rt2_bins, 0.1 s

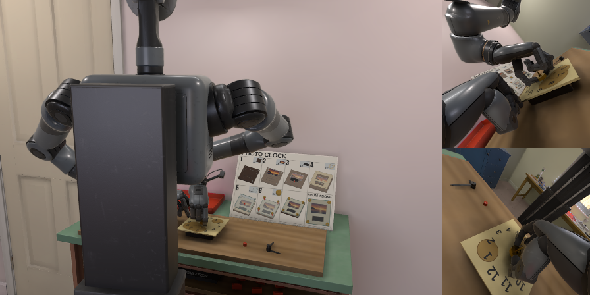R 395 -61 873, 1 0 -100, -99 -14 -1, 10, tips 18 28 107, 25 64 109, 6 45 63, -14 43 56. L 467 7 873, 16 -59 -79, -20 76 -62, 0, tips 23 -44 81, 23 -47 124, 6 -44 75, -13 -40 67. Base. Camera -789 -277 1406, 97 12 -21, 13 -99 1

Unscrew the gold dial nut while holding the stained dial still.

0 127 128 129 128 128 167 255 128 128 128 128 128 128 128 128 128 128 128 128 128 128 128 128 128 128 255 128 128 128 128 128 128 128 128 128 128 128 128 128 128 128
